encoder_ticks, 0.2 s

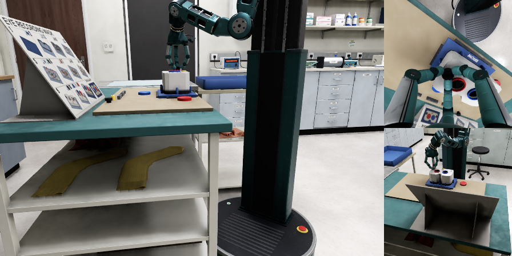R joints 71 6 110 -34 -94 -128, 137 -356 987, 1 0 -100, 67 74 1, 19, tips 0 -18 151, 15 9 151, -15 9 151. Torso joints 835. Base. Camera 1046 402 1014, -77 -58 -26, -60 80 -1
2860,2117,3303,1663,984,590,19,0,-18,151,15,9,151,-15,9,151,835,0,0,2048

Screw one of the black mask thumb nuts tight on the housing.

2843,2181,3216,1564,802,854,5,0,-11,148,4,2,145,-4,2,145,835,0,0,2048
